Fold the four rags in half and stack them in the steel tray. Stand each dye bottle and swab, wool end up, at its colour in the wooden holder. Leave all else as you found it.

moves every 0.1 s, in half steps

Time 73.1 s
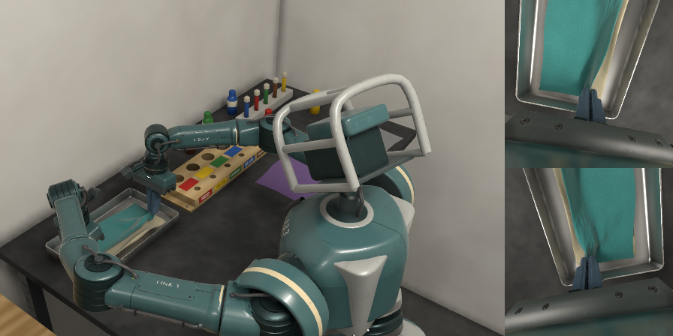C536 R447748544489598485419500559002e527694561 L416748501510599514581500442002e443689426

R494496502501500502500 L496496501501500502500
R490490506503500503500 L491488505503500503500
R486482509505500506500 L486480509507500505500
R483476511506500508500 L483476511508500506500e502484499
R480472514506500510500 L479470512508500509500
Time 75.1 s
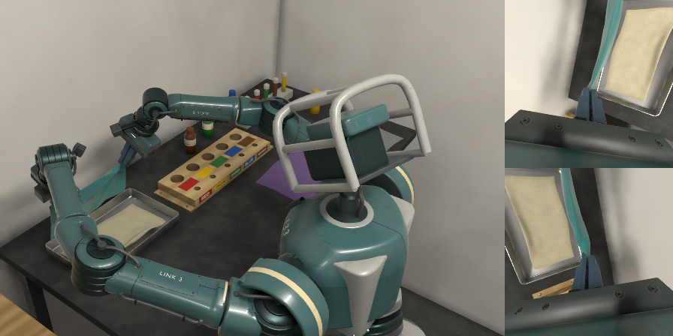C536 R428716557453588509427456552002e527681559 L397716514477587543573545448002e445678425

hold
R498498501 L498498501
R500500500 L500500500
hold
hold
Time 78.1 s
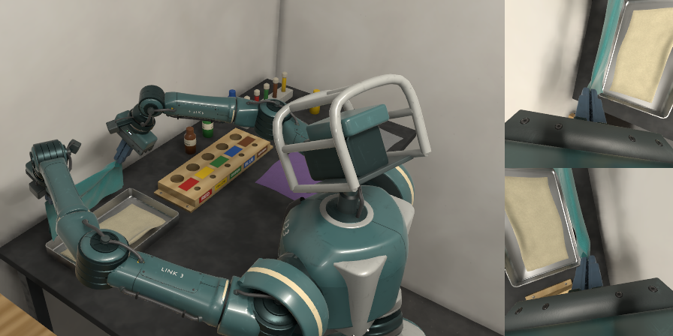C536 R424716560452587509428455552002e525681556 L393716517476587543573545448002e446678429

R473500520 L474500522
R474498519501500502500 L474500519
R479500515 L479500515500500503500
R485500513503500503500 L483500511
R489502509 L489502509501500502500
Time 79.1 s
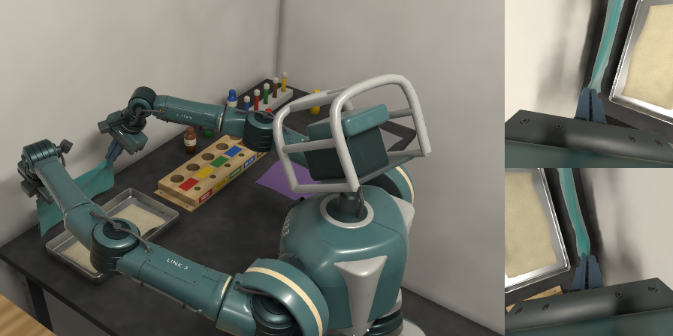C536 R418720565450586510428453552002e518684546 L386720521475586544572547449002e448682441

R500524500 L500524500
R502518499 L502518499
R506510498 L505510496
R509504495499500498500 L508504494499500498500
R512500490 L514500491
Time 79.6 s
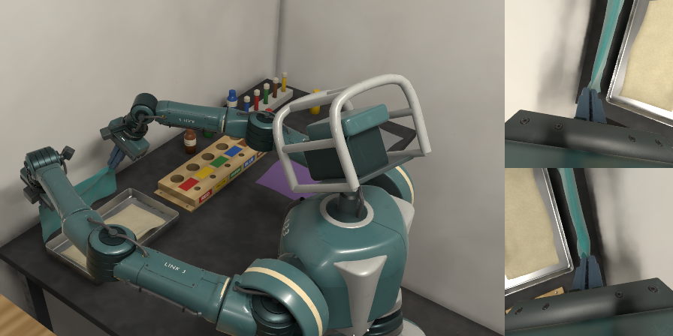C536 R419723564451587509428454552002e520686550 L388723521475587543572546448002e447684438

R515498487499500498500 L518500487497500497500
R521500485497500497500 L521502485
R526502484496500495500 L524502482499500496500
R526504481496498495500 L526502481498500494500
R526504481497498497500 L526502481496500495500
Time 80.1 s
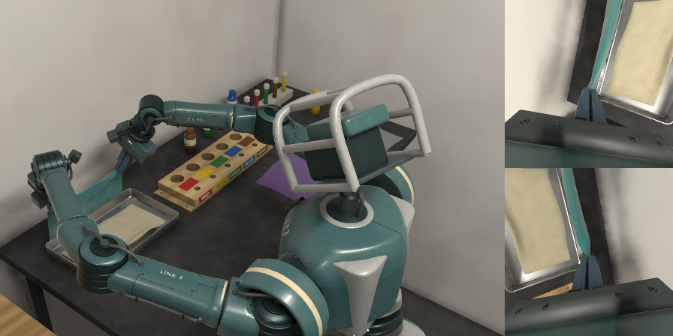C536 R425724560454588507426457552002e525685556 L394724516478588541574543447002e445682430

R526504481497500497500 L524504482496500495500
R526504481496500495500 L526506481496500495500
R526506481496500495500e516494516 L526508481496500495500
R526508481496500495500e516492513 L524508482496500495500e498490476
R524510482496500495500 L524510482498500494500
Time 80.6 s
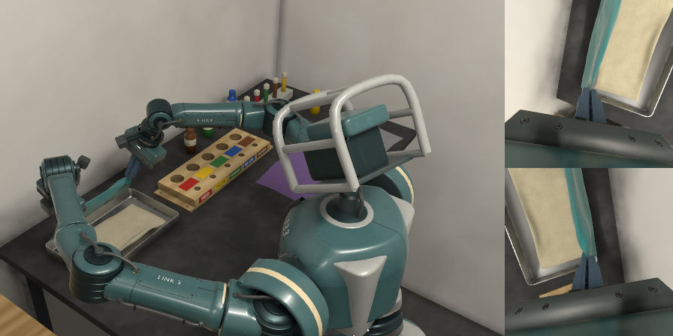C536 R433726555457590504425462554002e530683562 L401726511482591538575538446002e444681423

R523514484496500495500 L523512484498500494500
R521518485496500495500 L520518483496500495500
R520520486496500495500 L520520486
R520522486 L520522486499500498500
R518522487 L518522487
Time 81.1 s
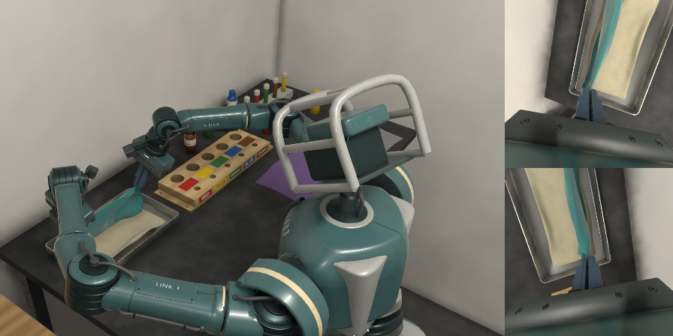C536 R439731551460592502424466555002e533685565 L407731507485592537576534446002e443681418

R514524488 L515524490
R514524488 L515526490
R515526490 L514526488
R515526490 L514524488
R514524488 L515524490
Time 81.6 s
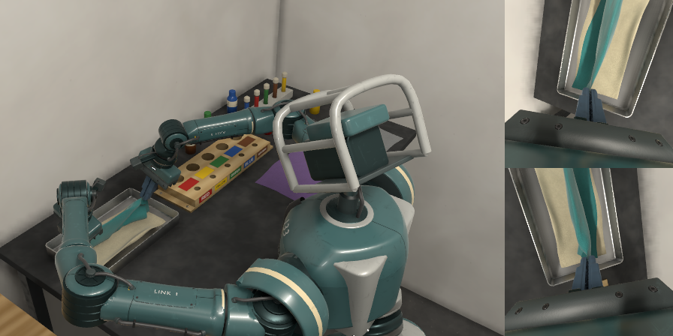C536 R442738548460592502424466555002e536687568 L411738504484592536576535446002e443684413

R515524490 L515526490
R517524489 L515526487
R515524487 L517524489
R514524488 L515522490
R515524490 L515524490
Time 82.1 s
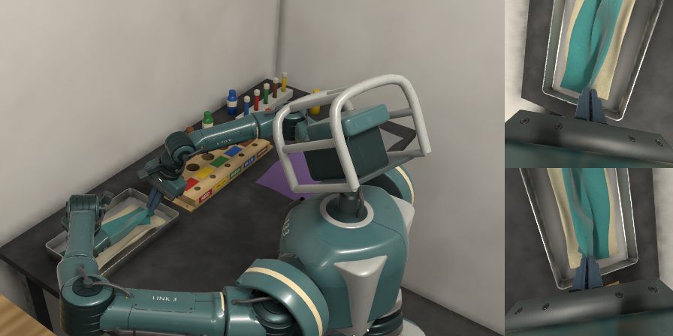C536 R447745545460592502424466555002e538690570 L415745501484592536576535446002e443686409

R515524490 L515524490
R514524488 L514524488
R514522491 L512522490
R512518493 L511518491
R509514495 L508514494
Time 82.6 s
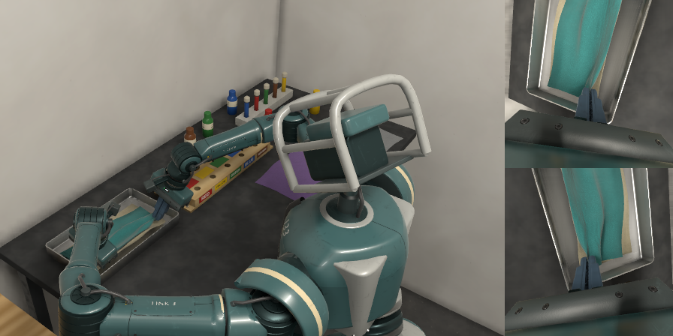C536 R450750542460592502424466555002e540692571 L419750498484592536576535446002e443688406

R506510495 L506510495
L503506497
hold
R500500500
hold
R498500501
R493494504501500502500 L495494504501502502500
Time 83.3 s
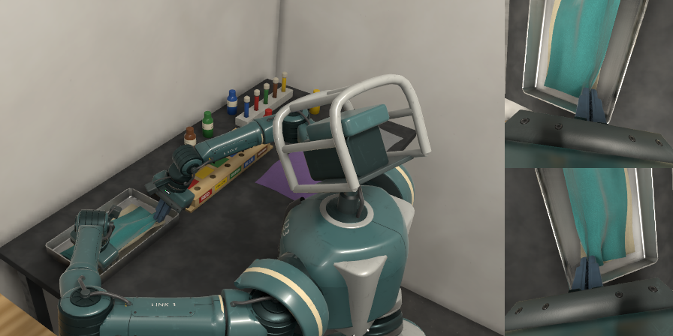C536 R451751542460592502424466555002e540693572 L419752498484592536577534446002e443689406

R488488507504500505500 L489488509503502503500
R483480511506500508500 L483480514505500506500
R479476515506500508500 L480474517506500508500
R476470518508500509500 L476468518508500509500
R474468519509500511500 L474466519509500511500e501486504
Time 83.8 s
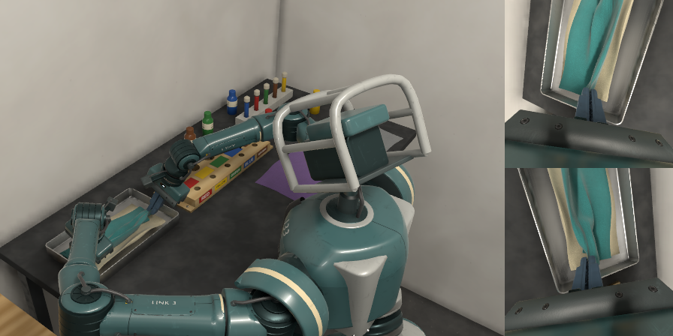C536 R446746545455589507426458553002e539691571 L415746501480589541574541447002e443687407

R474466519509500511500 L476464518507500512500e503480503
R476464518509500511500 L477464516507500512500e503484503
R477462516509500514500 L477462516512500514500e502490499
R477460516511500517500 L477460516513500515500e501496494
R479458515513500518500 L479458515513500518500e501496494
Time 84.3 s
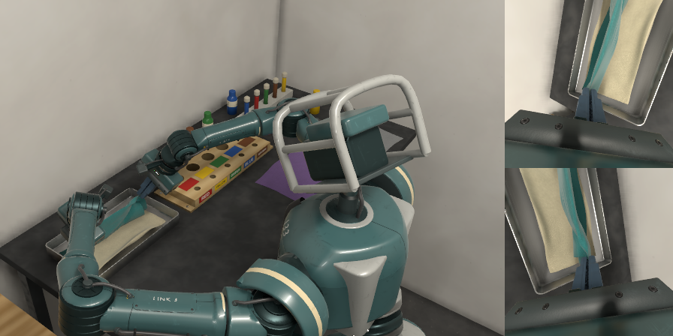C536 R439735550444582514432445548002e539687570 L408735506469582549568555451002e443684407

R480460514514500517500 L480460514513500518500e502490496
R480460514514500517500 L482458515513500518500
R482456513513500518500 L483456511513500518500
R485454510514500520500e507482502 L485456510515500518500
R486454509515500521500e507484502 L488454510517500520500
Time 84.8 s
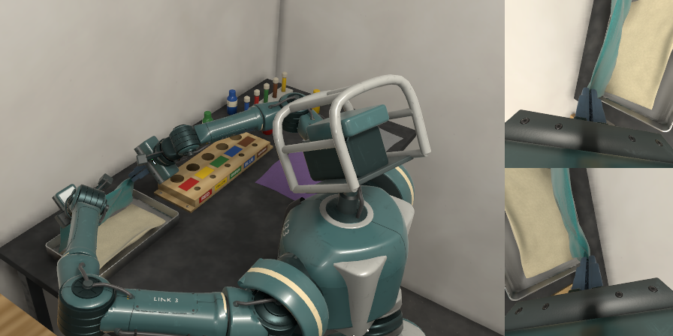C536 R434724553431568524443428540002e540683570 L403723510455568558557572459002e444682405

R489456509515500521500e508488504 L489456509514500520500
R491462508513500518500 L491462508513500518500
R492468506510500515500 L494470505512500514500
R494476502508500509500 L497478503508500509500
R498488501504500505500 L498486501504500505500
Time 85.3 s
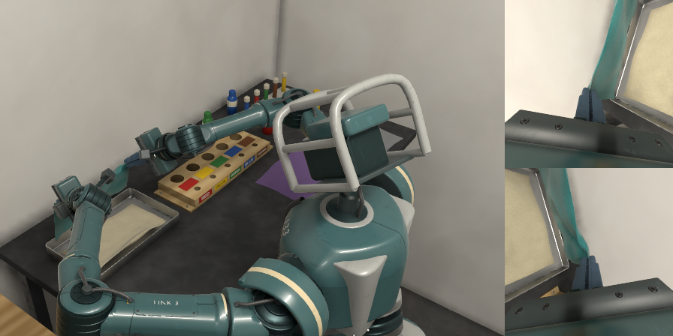C536 R432714555422554531455417532002e542681571 L401714511446554564545583468002e444681402

L498496501
R500500500
hold
hold
hold
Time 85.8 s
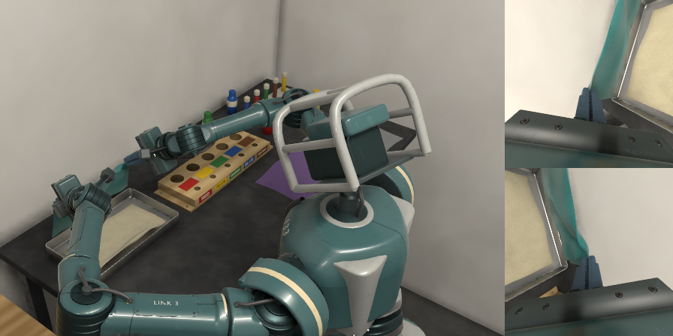C536 R432713555421553531456416532002e542681571 L401713511446553565545584468002e444681402

hold
hold
hold
hold
hold
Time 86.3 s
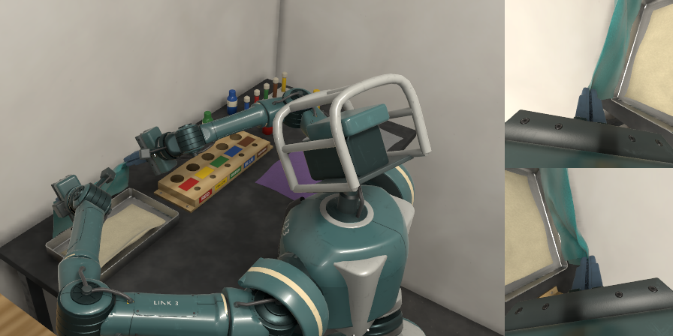C536 R432713555421553531456416532002e542681571 L401713511446554565545584468002e444681402

hold
R501500502 L499500498
L499500498500500503500
R503500503 L499500498
L497502497
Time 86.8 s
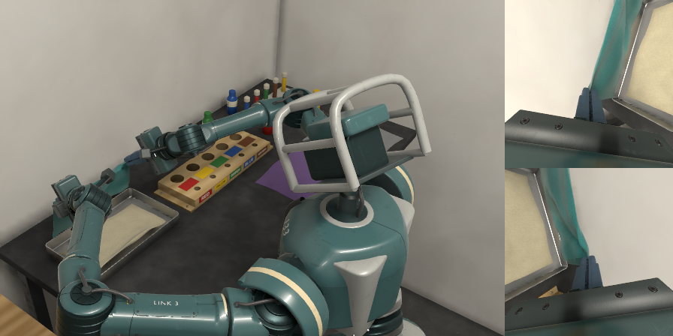C536 R432713555421553531455416532002e542681571 L401713511445553565544584468002e444681402

R501500504
L500500497
hold
hold
hold
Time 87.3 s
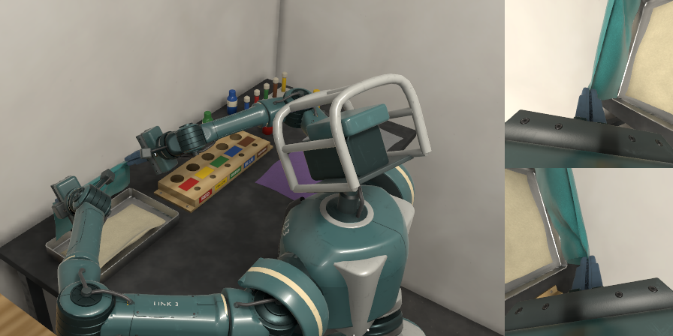C536 R432713556421553531455416532002e543681572 L400713511445553565544584468002e444682402

hold
hold
hold
hold
hold
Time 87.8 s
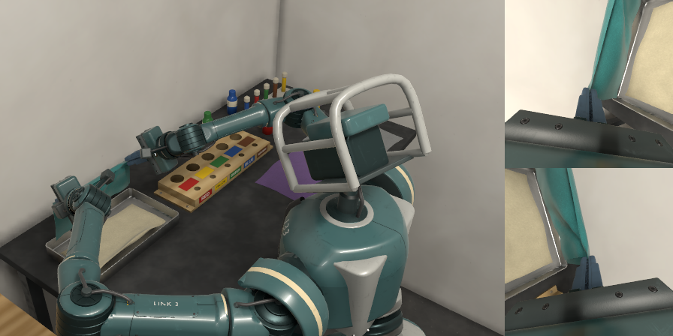C536 R432713556421553531455416532002e543681572 L400713511445553565544584468002e444681402

R497506503 L495506504499500498500
R494512505499500498500 L492512506497500497500
R491518508496500495500 L489518509496500495500
R491522508495500494500 L489522509495500494500
R492528506494500492500 L491526505495498494500
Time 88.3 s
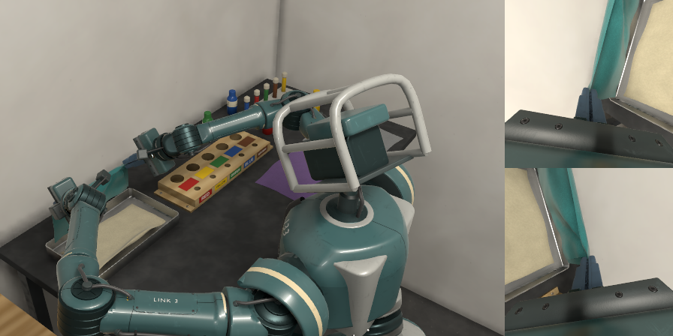C536 R430718557423557529452419534002e541682571 L398718513448558563547581465002e443682405

R495530504494500492500 L494528505496498493500
R498528501495500491500 L497528503495500491500
R502528499494500490500 L502526499492500491500
R508528494490500488500 L509526492490500488500
R517526489488500486500 L514526488490500485500
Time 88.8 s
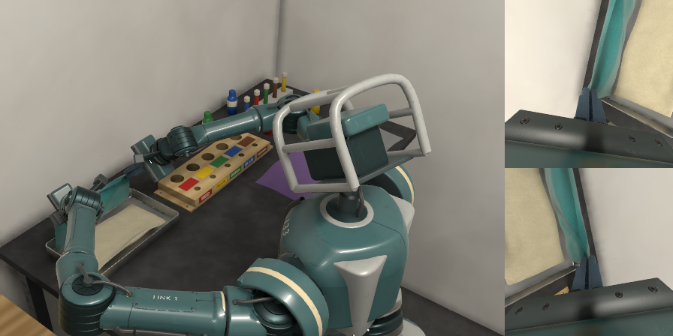C536 R431726557430567524444427540002e539685570 L399726512454567558556573460002e443683408

R521524485490500485500 L518526485489500483500
R521524485490500485500 L520526483488500486500
R520526486490500485500 L520524486490500488500
R520524486490500488500 L520524486491500486500
R520524486491500489500 L520524486493500488500
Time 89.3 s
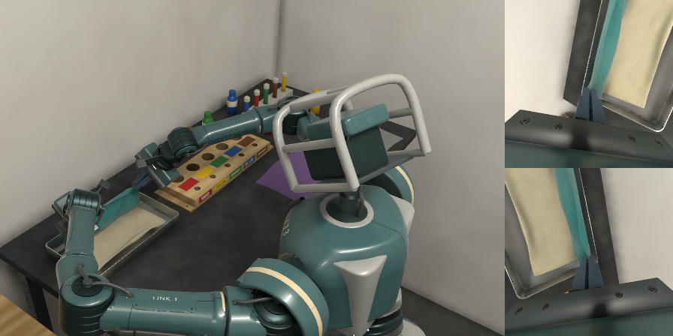C536 R437733553439577517436439546002e539686570 L404733508464577552564561454002e443684408

R520524486493500488500 L518526485491500489500
R520524486493500488500 L517526486491500489500
R518524487491500489500 L518524487491500489500
R518524487492500491500 L518524487491500489500
R518524487494500490500 L518524487491500489500e502496499
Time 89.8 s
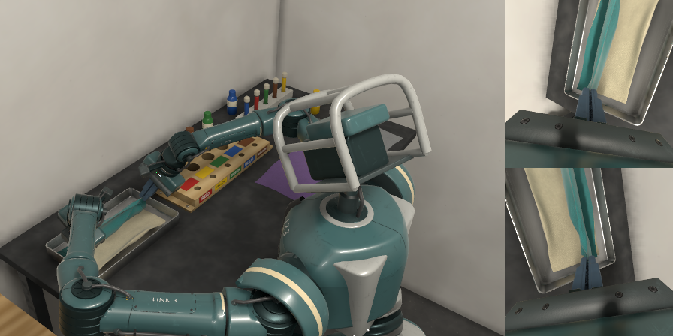C536 R442739549447584512430449550002e540688571 L410740505472585545570550449002e443685407

R518526487494500490500e500502500 L517524486494500490500
R518526487492500491500 L517524486494500490500
R518522487492502491500 L518526485492498491500
R520524486494502490500 L520524486494500492500
R520524486495500491500 L518522487494500492500
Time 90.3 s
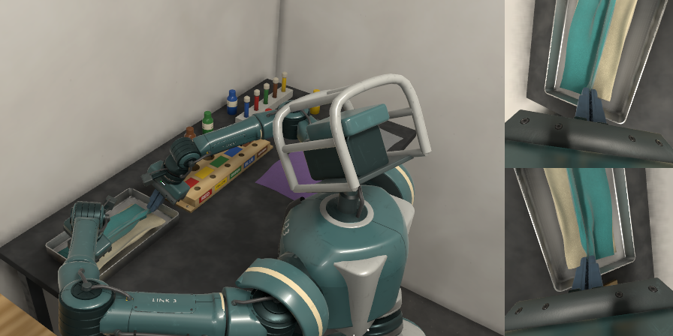C536 R447746545455589507426459553002e540690571 L415746501480589540574541447002e443686407

R520522486494498492500 L517522486494500492500
R517520489495500494500 L518520487495500494500
R515516490498500494500 L515518487496500495500
R511514491498500494500 L511514491496500495500
R508510494 L508510494
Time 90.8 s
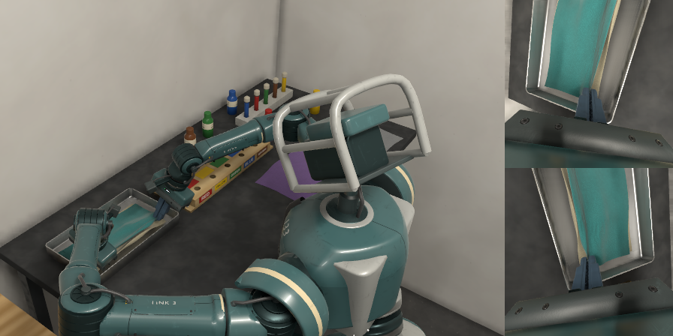C536 R451751542460592503424465555002e540692572 L419751498484592536576535445002e443687406

R505506496499500498500 L503504497499500498500
hold
L500500500
hold
R500500500500500500510 L500500500500500500510
R500500500500500500508 L500500500500500500508
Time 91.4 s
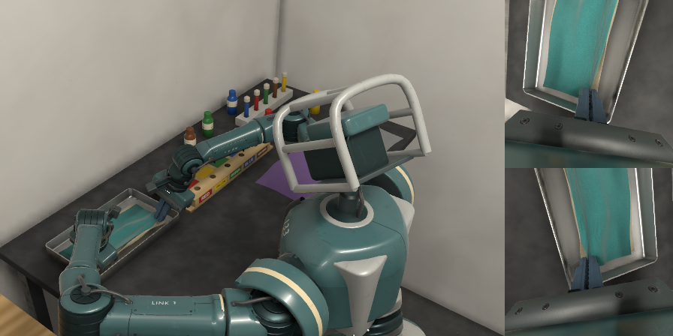C536 R451751542460592503424465555008e540692572 L419751498485592536576534445007e443688406

hold
hold
R500500500500500500507 L500500500500500500507
hold
hold
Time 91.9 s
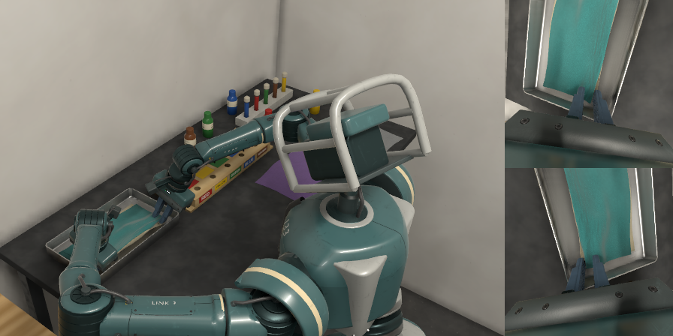C536 R451751542460592503424465555017e540692572 L419751498485592536576534445017e443688406

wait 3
R500498500 L500498500
R505490496 L506490498
R510478494500500500505 L510478494500500500505
R514466491499500498500 L512466490499500498500
R515458490497500497504 L515458487499500496508
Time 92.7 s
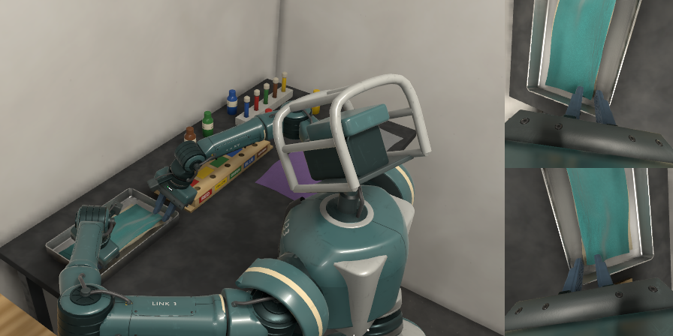C536 R453747541461592502423466555022e542690572 L421747496485592536576534445022e443686404

R517452489497500497500 L517452489498500494500
R519452489496500495503 L518452490496500495503
R521456491495500494500 L522456492496500495500
R523458494495500494503 L526460494495500494503
R529460494496500493500 L530460498495500494500
